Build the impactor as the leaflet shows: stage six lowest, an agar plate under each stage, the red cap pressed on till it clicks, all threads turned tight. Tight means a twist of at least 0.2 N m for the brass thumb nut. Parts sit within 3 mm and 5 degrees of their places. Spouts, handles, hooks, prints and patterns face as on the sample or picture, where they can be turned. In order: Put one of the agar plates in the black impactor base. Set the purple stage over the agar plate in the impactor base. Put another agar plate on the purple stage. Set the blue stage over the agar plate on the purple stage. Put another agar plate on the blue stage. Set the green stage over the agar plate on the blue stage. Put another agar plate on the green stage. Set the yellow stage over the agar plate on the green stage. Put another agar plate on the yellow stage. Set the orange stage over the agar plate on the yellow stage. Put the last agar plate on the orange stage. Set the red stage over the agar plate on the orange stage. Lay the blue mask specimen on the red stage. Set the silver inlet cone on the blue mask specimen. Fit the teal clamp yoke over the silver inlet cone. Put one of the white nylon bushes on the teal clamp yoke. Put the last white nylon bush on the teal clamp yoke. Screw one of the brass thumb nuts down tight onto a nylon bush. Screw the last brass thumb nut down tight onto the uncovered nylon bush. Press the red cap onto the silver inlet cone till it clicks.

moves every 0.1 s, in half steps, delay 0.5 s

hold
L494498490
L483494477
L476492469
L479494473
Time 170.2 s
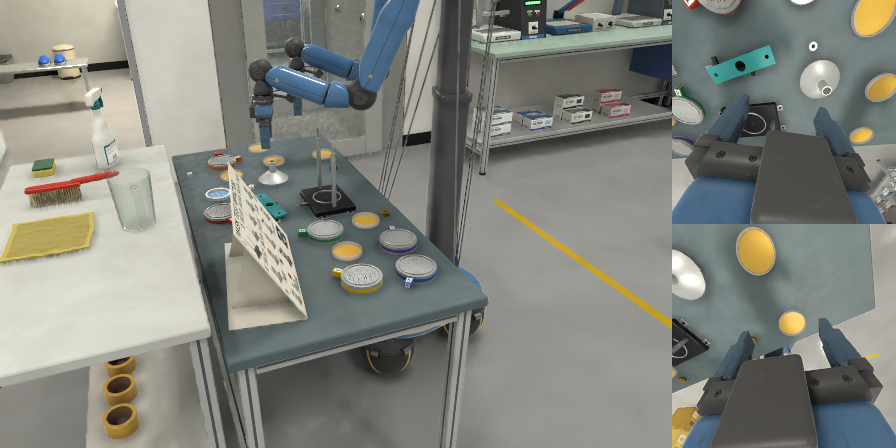C529 R458658764500600500497500600094e533623774 L436658679500600500497500600094e514617671

L485494483
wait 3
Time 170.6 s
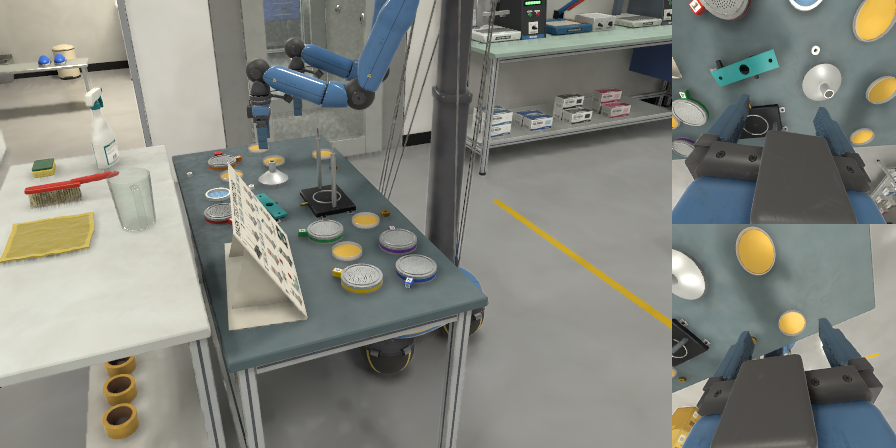C529 R458658764500600500497500600094e533623774 L434657676500600500497500600094e512617671

hold
hold
B496504504
B490510510
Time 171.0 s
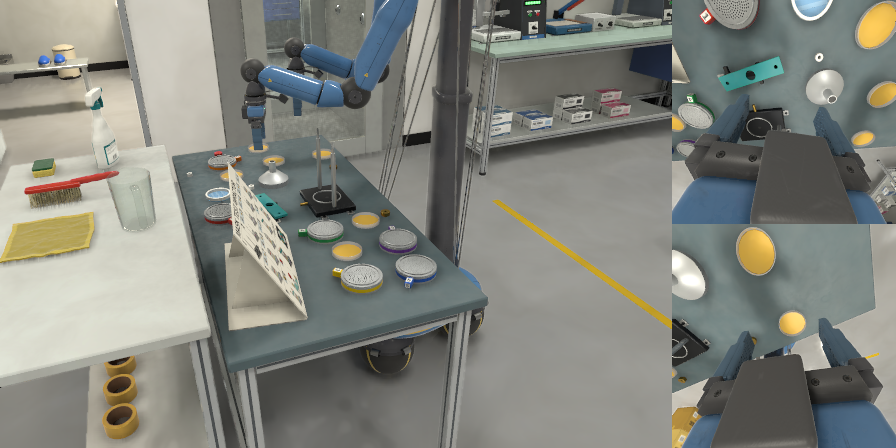C529 R458658764500600500497500600094e533623774 L431656673500600500497500600094e509615669

B483516516
B478522522
B472527527
B468530531
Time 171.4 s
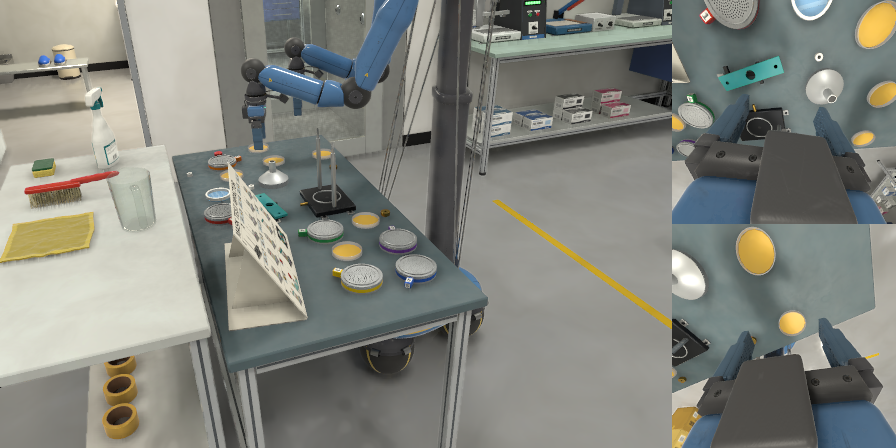C529 R458658763500600500497500600094e533623774 L432656673500600500497500600094e509615670

B465532533
B464534535
B463534536
B464533535
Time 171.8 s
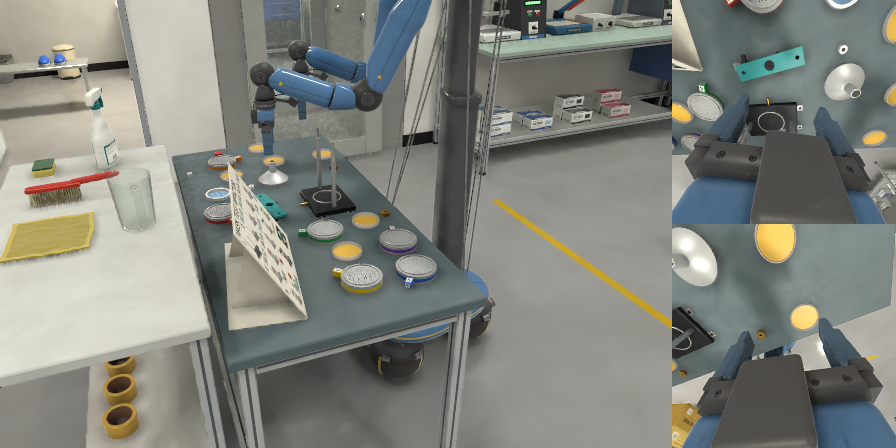C529 R463658750500600499491501600094e538623767 L442656659500600500491500600094e519615661

B466531533
B470529530
B474525526
B479520521
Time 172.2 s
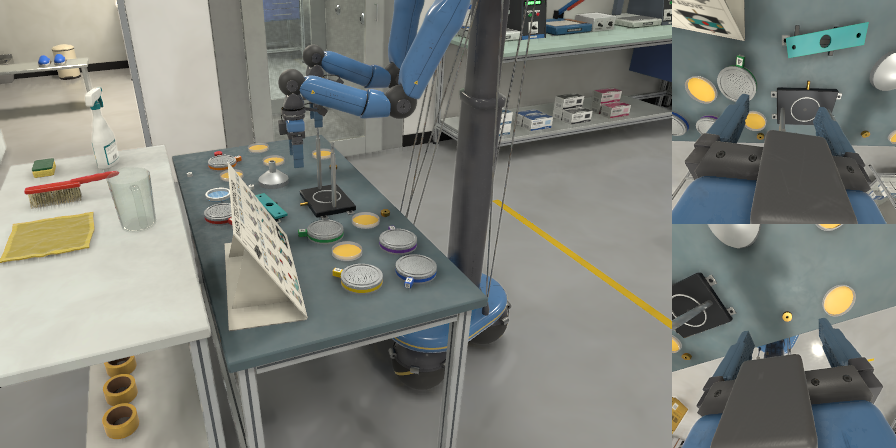C529 R478658725500600500481500598094e549623750 L467656632500600500481500598094e541615643

B485515516
B491509509
hold
hold
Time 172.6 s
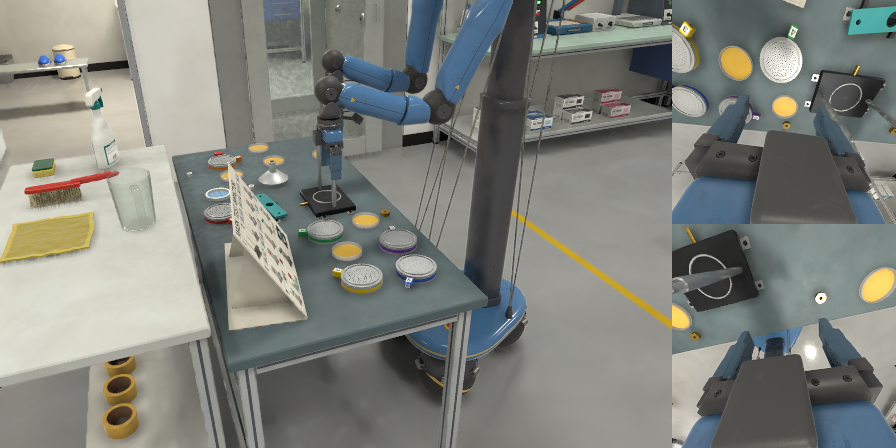C529 R494657704500600500471500596094e562623735 L492656609500600500471500596094e565615628

hold
hold
hold
hold
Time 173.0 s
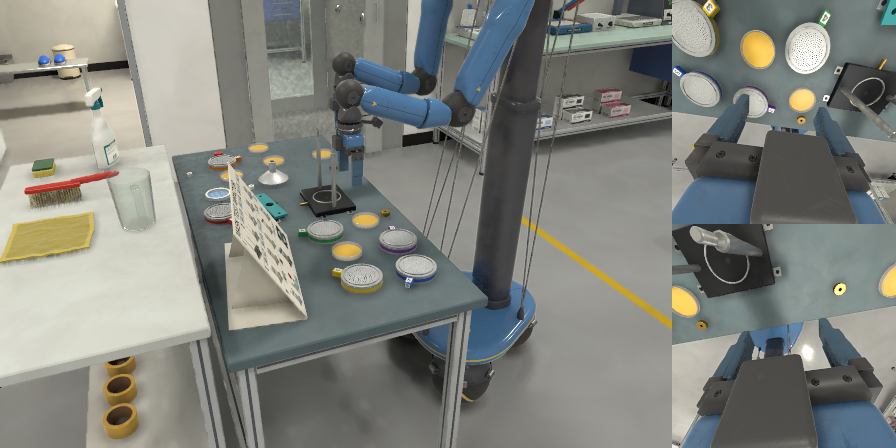C529 R501657695500600500467500595094e569623728 L503656601500600500467500594094e577615621

R504500498 L504500498
R500512500e500514500 L500512500e500514500
R498528502e500528500 L498528502e500528500
R498536502e500536500 L498534502e500536500
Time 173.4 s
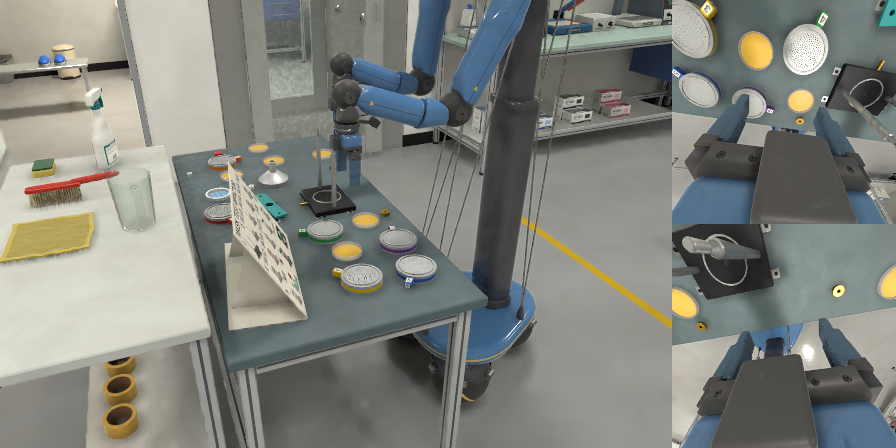C529 R499658696500600500468500595094e569623728 L501656602500600500467500595094e577615621

R498530500e500532500 L498530500e500532500
R500514500e500518500 L500516500e500518500
L502502500
hold
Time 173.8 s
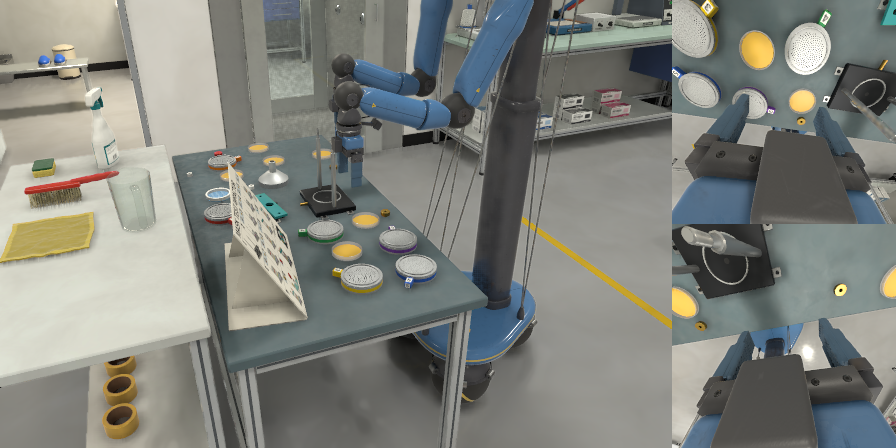C529 R500660696500600500468500595094e569624728 L502659602500600500467500594094e577616621

R502500500
hold
R498502502
R481508515498502504500
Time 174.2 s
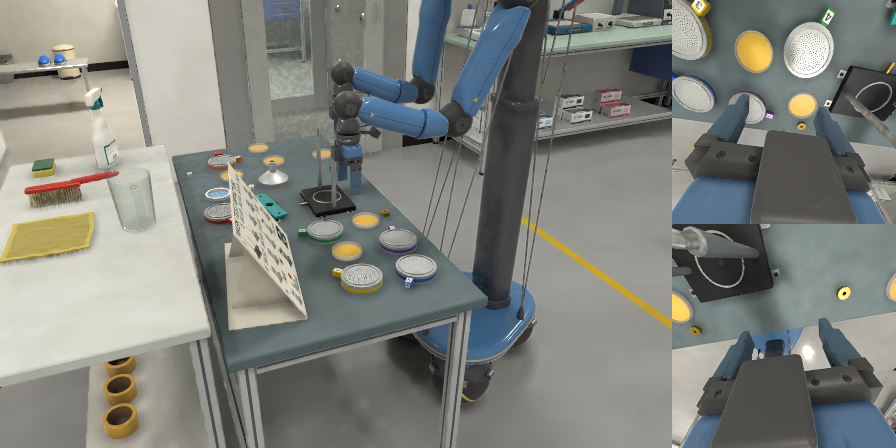C529 R500665696500600500468500595094e569630728 L502664602500600500467500594094e577623621

R458514532499506510500
R439518551497508512500
R423520562495510516500
R417522568495512518500
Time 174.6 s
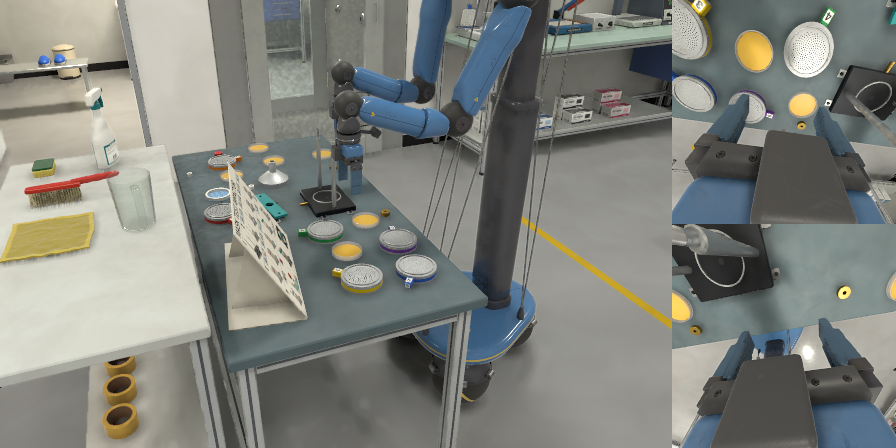C529 R500665696500600500468500595094e569630728 L502663602500600500467500594094e577623621

R415520568497512518500
R415518568497510518500
R415516568497510518500
R415516568499510518500
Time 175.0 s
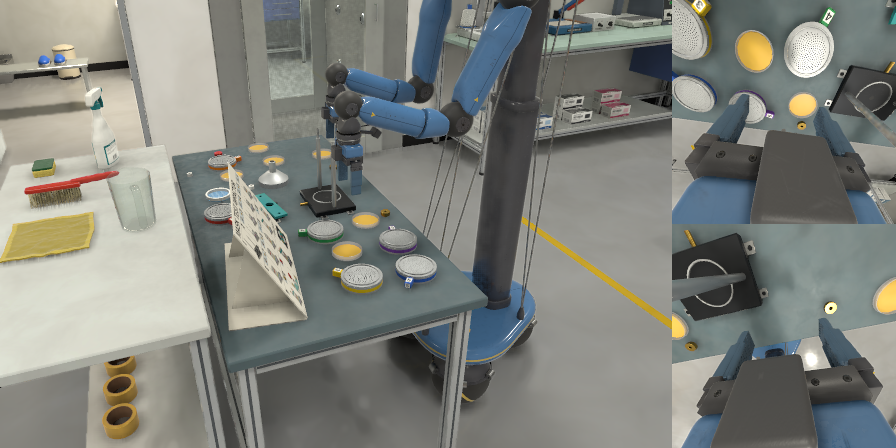C529 R489668704493600498472500596094e568630729 L502664602500600500467500594094e577623621

R415516570499510518500
R415518570499512518500
R415520568499512518500
R417524568499512518500
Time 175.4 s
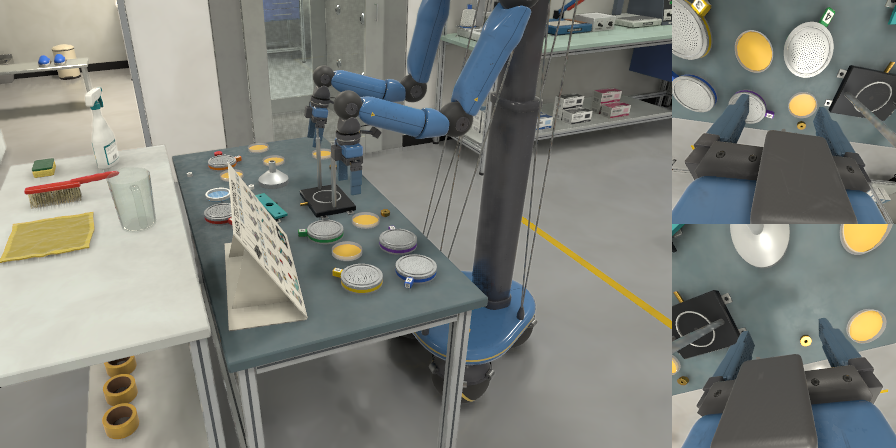C529 R471673719480598495480501598094e562629730 L502664602500600500467500594094e577623621

R417528566499512520500
R425536560499512520500
R437544553499510520500
R458544536501508516500
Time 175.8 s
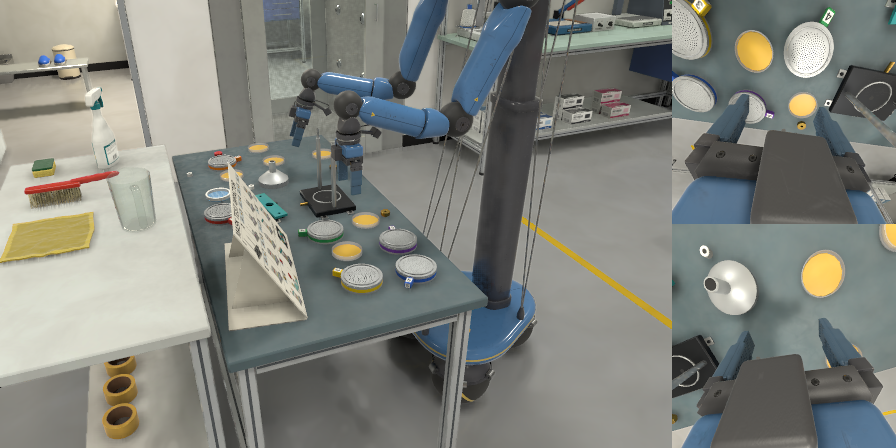C529 R452677734467594496488500599094e553627733 L502664602500600500467500594094e577623621

R477538517501506512500
R492524504500504506500
R500508500
hold
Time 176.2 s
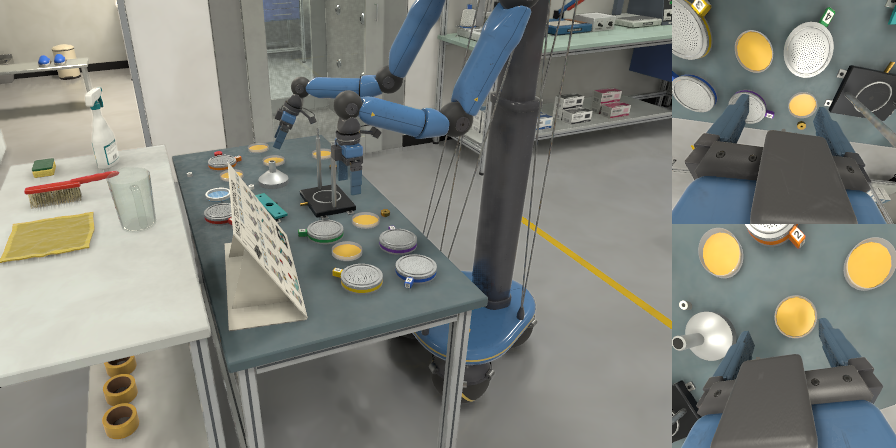C529 R433686750452588499498500600094e540622739 L502664602500600500467500594094e577623621

hold
R500516498500500502500
R500534498
R500536498
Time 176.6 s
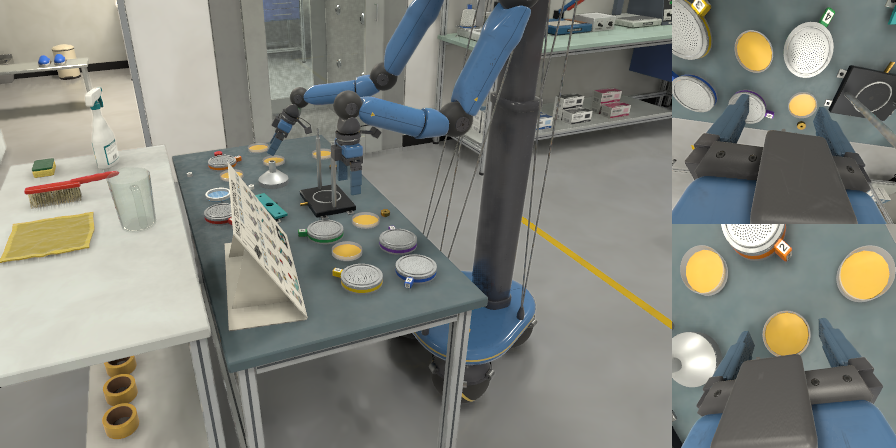C529 R430692752448585500501500600094e537621739 L502664602500600500467500594094e577623621

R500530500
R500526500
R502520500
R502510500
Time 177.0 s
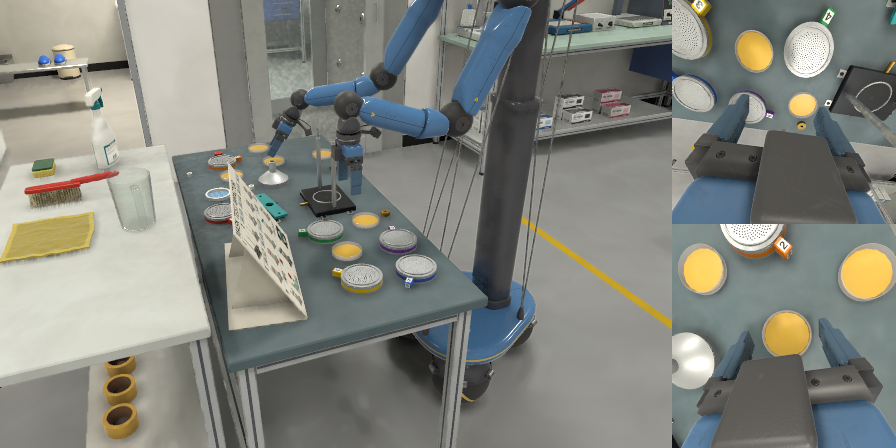C529 R430694752447585500501500600094e537620739 L502664602500600500467500594094e577623621

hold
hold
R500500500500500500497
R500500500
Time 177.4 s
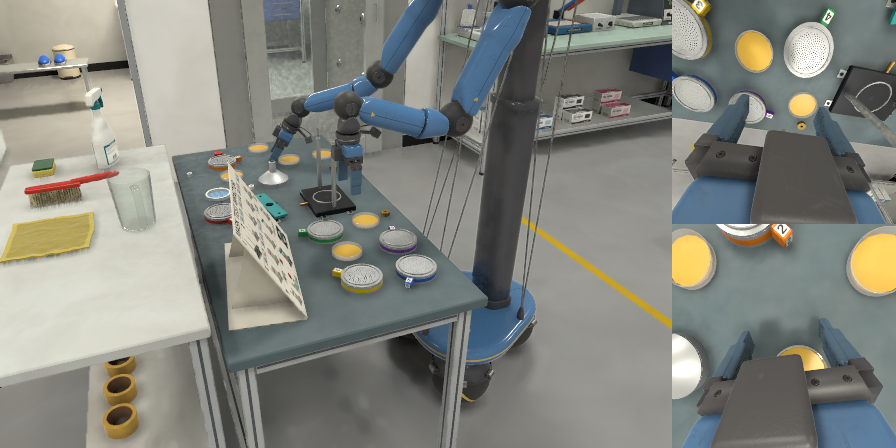C529 R430701752447585500501500600094e534619740 L502664602500600500467500594094e577623621

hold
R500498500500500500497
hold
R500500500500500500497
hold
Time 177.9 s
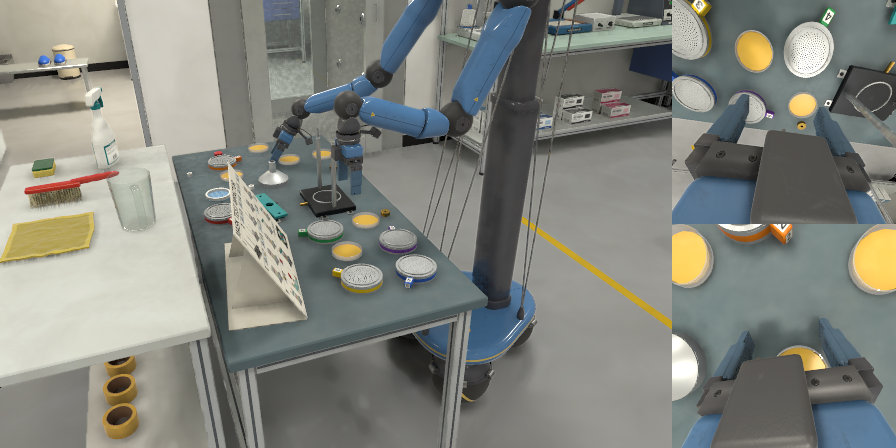C529 R430702752447585500501500600094e533618740 L502664602500600500467500594094e577623621

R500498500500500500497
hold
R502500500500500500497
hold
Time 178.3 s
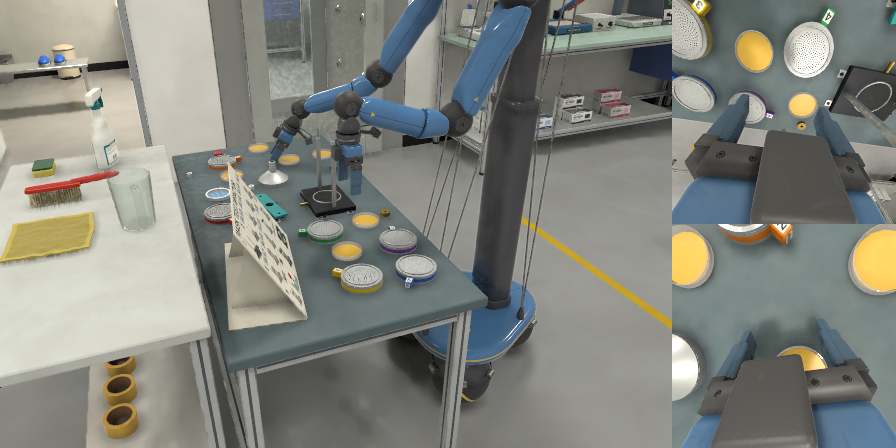C529 R430702752447585500501500600085e533618740 L502664602500600500467500594094e577623621

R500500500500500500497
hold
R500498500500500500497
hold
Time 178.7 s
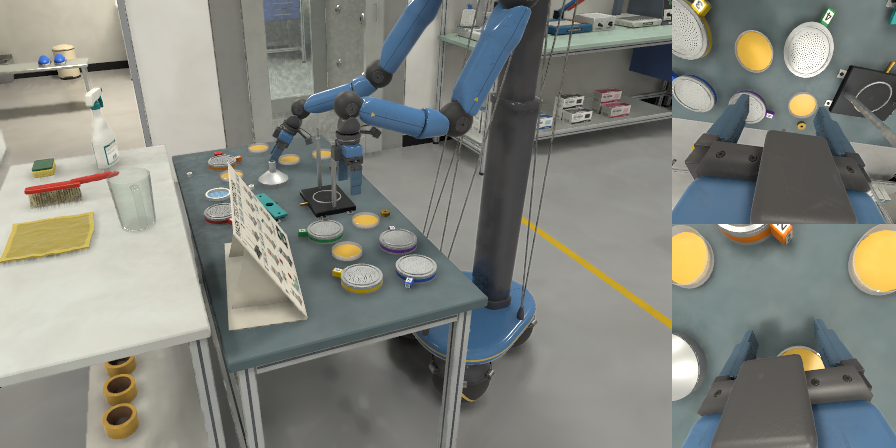C529 R430702752447585500501500600079e533618740 L502664602500600500467500594094e577623621

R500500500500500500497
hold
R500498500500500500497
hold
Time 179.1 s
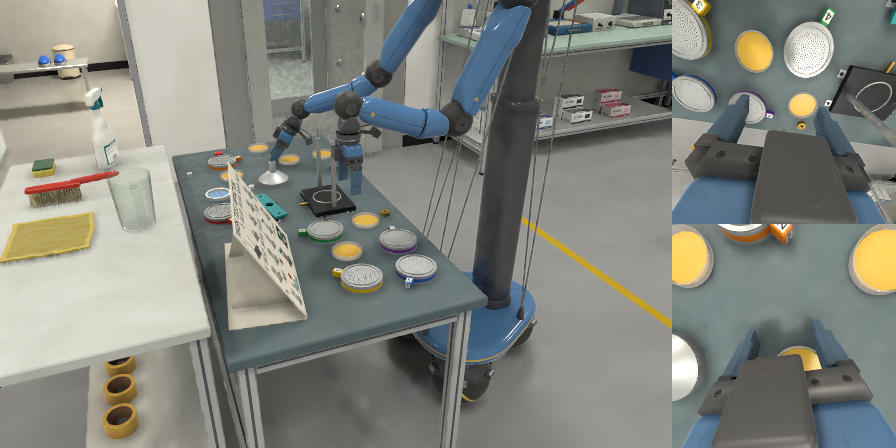C529 R430702752447585500501500600073e533618740 L502664602500600500467500594094e577623621

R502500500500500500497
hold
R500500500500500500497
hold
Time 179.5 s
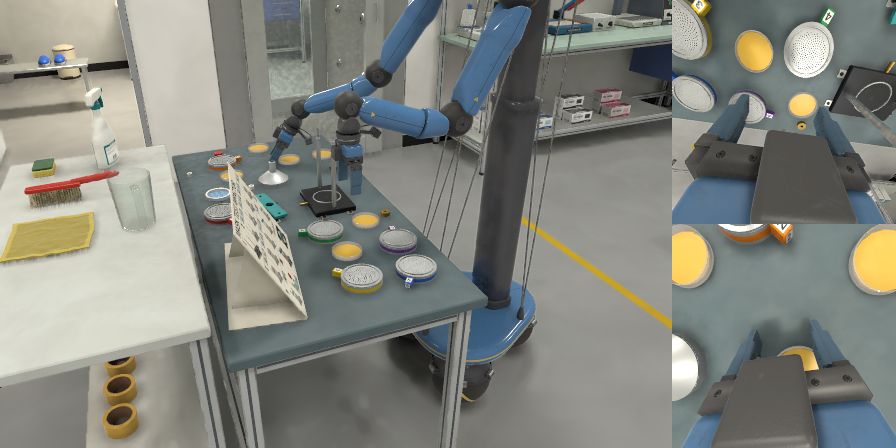C529 R430702752447585500501500600067e533618740 L502664602500600500467500594094e577623621

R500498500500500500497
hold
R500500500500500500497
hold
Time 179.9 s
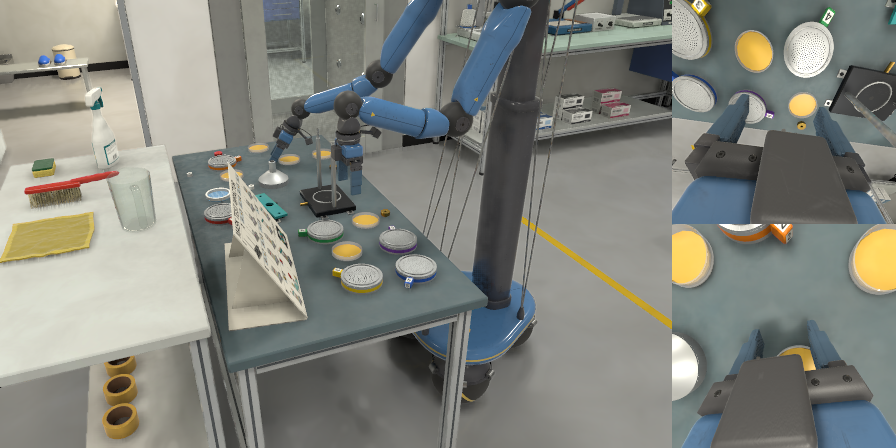C529 R430702752447585500501500600061e533618740 L502664602500600500467500594094e577623621

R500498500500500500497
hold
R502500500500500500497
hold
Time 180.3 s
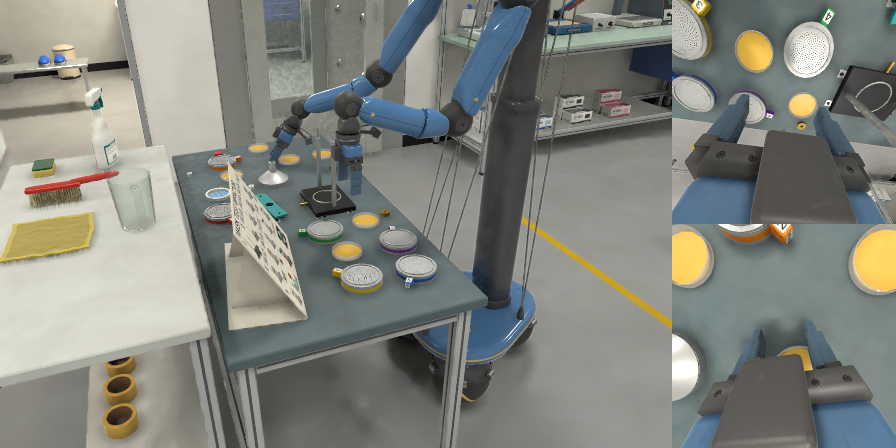C529 R430702752447585500501500600055e533618740 L502664602500600500467500594094e577623621

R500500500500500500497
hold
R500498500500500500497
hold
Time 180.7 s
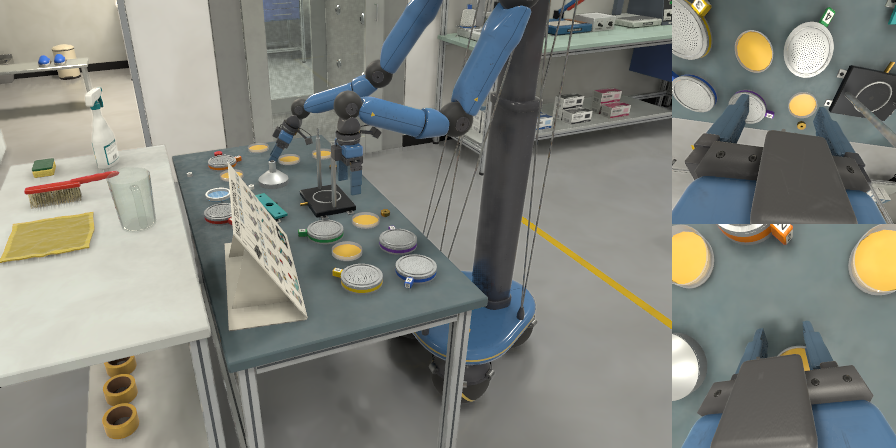C529 R430702752447585500501500600049e533618740 L502664602500600500467500594094e577623621

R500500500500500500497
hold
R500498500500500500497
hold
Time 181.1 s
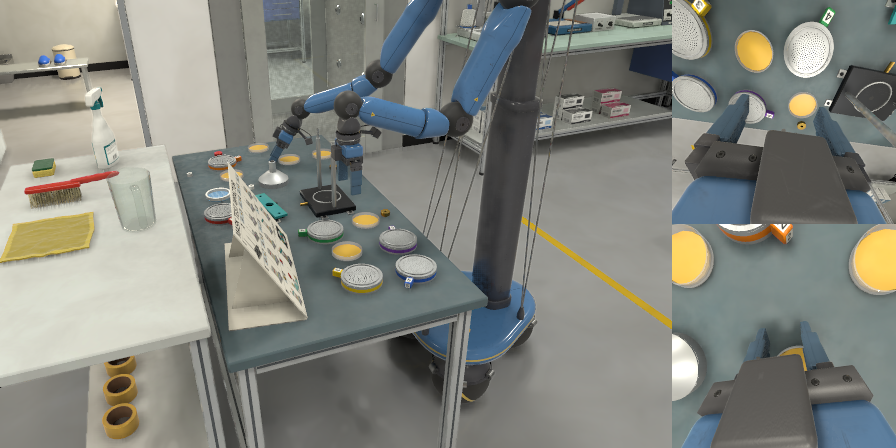C529 R430702752447585500501500600043e533618740 L502664602500600500467500594094e577623621

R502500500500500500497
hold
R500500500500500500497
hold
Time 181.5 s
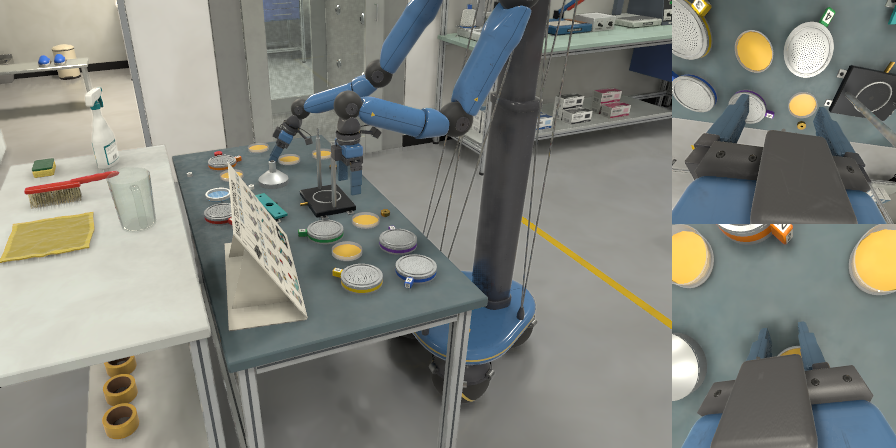C529 R430702752448585500501500600037e533618740 L502664602500600500467500594094e577623621

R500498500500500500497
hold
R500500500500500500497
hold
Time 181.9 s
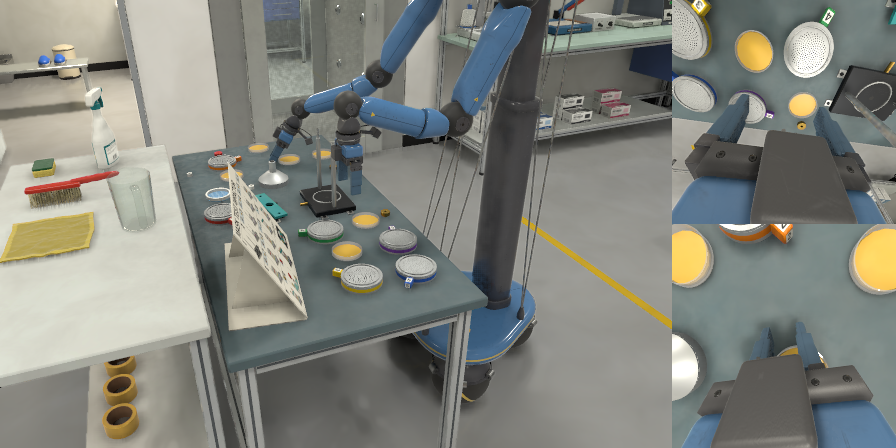C529 R430702752448585500501500600031e533618740 L502664602500600500467500594094e577623621

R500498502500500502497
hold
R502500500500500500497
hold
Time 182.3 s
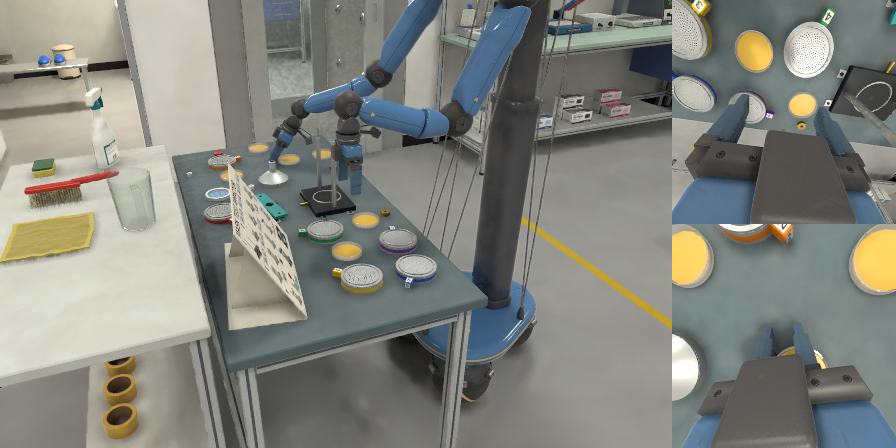C529 R430702752448585500501500600025e533618740 L502664602500600500467500594094e577623621

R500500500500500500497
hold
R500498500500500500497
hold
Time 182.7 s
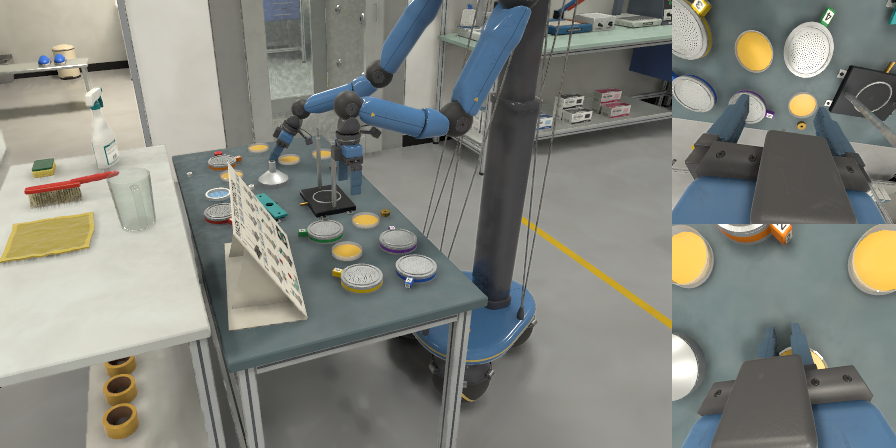C529 R430702752447585501501500600019e533618740 L502664602500600500467500594094e577623621

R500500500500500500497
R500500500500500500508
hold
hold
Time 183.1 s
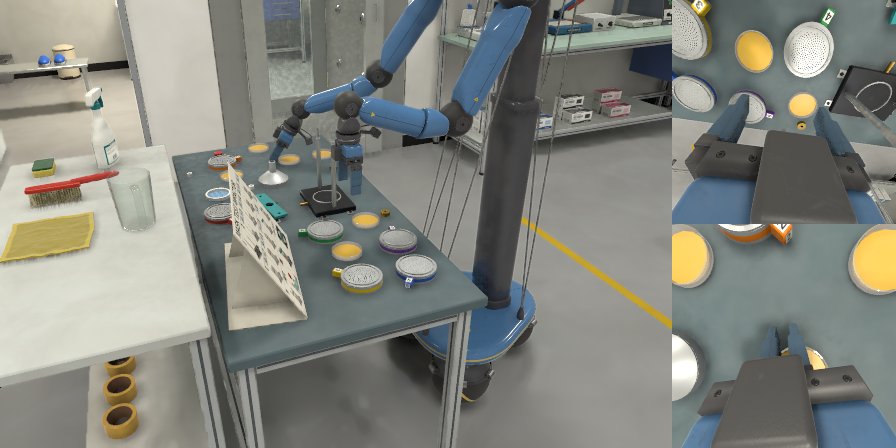C529 R430702752447585500501500600013e533618740 L502664602500600500467500594094e577623621

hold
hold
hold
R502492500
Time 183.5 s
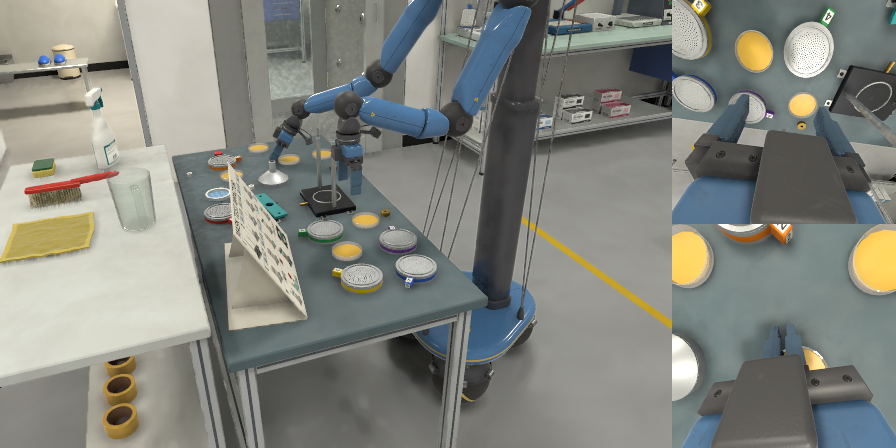C529 R430702752447585501501500600010e533618740 L502664602500600500467500594094e577623621

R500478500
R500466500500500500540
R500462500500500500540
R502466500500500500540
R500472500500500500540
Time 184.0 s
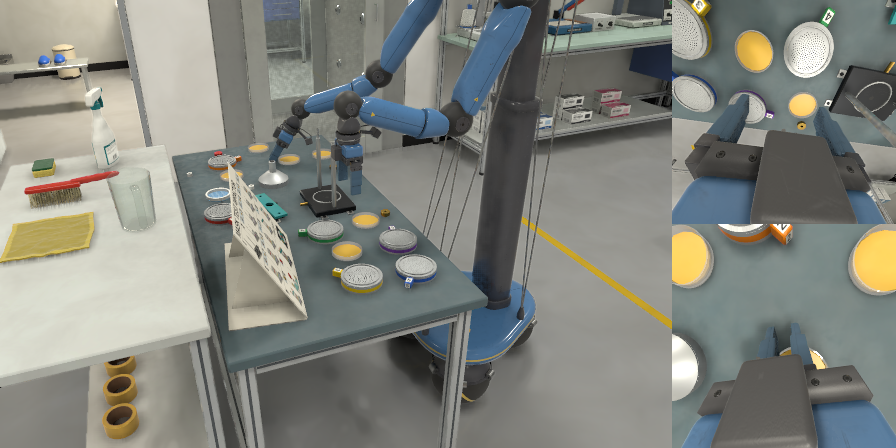C529 R430702752447585501501500600021e533618740 L502664602500600500467500594094e577623621

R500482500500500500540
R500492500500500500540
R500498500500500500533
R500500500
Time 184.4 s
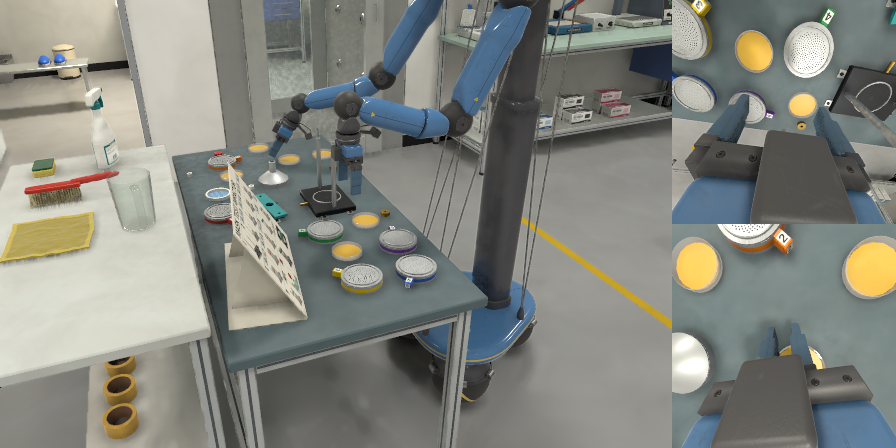C529 R430695752447585500501500600021e536620739 L502664602500600500467500594094e577623621

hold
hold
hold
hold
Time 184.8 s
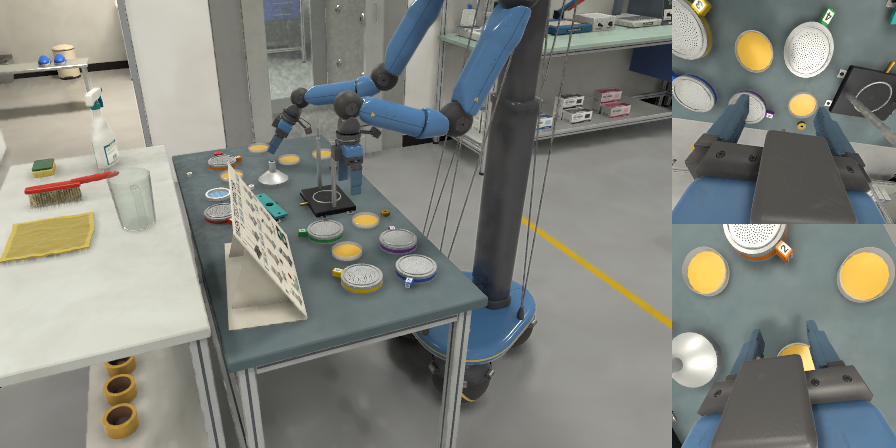C529 R430691752447585501501500600070e538621739 L502664602500600500467500594094e577623621

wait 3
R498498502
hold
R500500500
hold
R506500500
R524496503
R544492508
